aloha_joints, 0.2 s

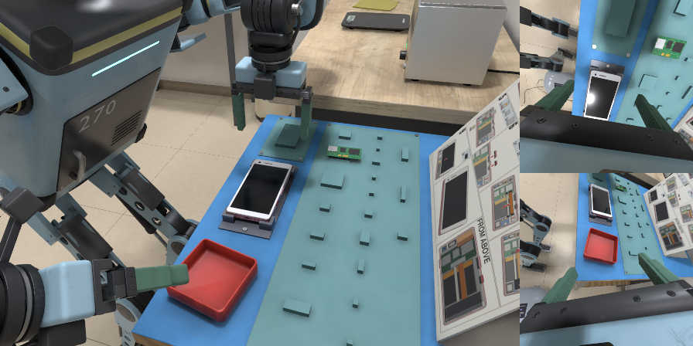R joints 61 89 -29 117 132 -59 79, 438 -315 113, 20 75 -62, 84 20 51, 110. L joints 134 25 -91 113 102 -90 5, 426 63 109, 0 0 -100, 99 14 0, 110. Torso joints 335. Base. Camera 689 -484 468, -37 70 -61, 89 45 -4
[2.347, 0.443, -1.584, 1.965, 1.787, -1.573, 0.093, 1.00, 1.070, 1.560, -0.509, 2.037, 2.308, -1.024, 1.376, 1.00, 0.335, 0.000, 0.000, 0.000]

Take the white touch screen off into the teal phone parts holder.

[2.346, 0.444, -1.584, 1.966, 1.787, -1.573, 0.093, 1.00, 1.303, 1.459, -0.750, 2.034, 2.326, -0.990, 1.469, 1.00, 0.335, 0.000, 0.000, 0.000]
